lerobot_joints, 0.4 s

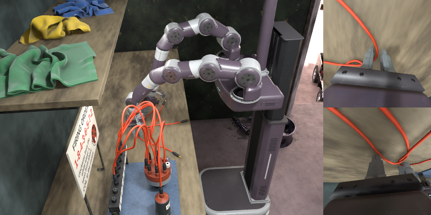R joints -7 55 33 74 -67 -13 41, 546 -83 854, 36 25 -90, -57 82 0, 1. L joints -14 84 2 50 0 43 -70, 578 64 832, 1 0 -100, 99 11 1, 23. Torso joints 816. Base. Camera 409 1219 1831, 2 -81 -58, -100 2 -6
{"right_j1.pos": -7.1, "right_j2.pos": 54.7, "right_j3.pos": 33.0, "right_j4.pos": 74.1, "right_j5.pos": -67.0, "right_j6.pos": -12.8, "right_j7.pos": 40.8, "right_grip.pos": 1, "left_j1.pos": -13.6, "left_j2.pos": 84.2, "left_j3.pos": 2.4, "left_j4.pos": 50.1, "left_j5.pos": -0.2, "left_j6.pos": 42.9, "left_j7.pos": -70.0, "left_grip.pos": 25, "t1.pos": 816.2, "forward.pos": 0.0, "left.pos": 0.0, "turn_left.pos": 0.0}

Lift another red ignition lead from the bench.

{"right_j1.pos": -7.0, "right_j2.pos": 56.7, "right_j3.pos": 33.6, "right_j4.pos": 71.7, "right_j5.pos": -66.0, "right_j6.pos": -12.9, "right_j7.pos": 39.8, "right_grip.pos": 6, "left_j1.pos": -13.7, "left_j2.pos": 84.4, "left_j3.pos": 2.5, "left_j4.pos": 50.1, "left_j5.pos": -0.3, "left_j6.pos": 42.3, "left_j7.pos": -69.9, "left_grip.pos": 25, "t1.pos": 816.1, "forward.pos": 0.0, "left.pos": 0.0, "turn_left.pos": 0.0}
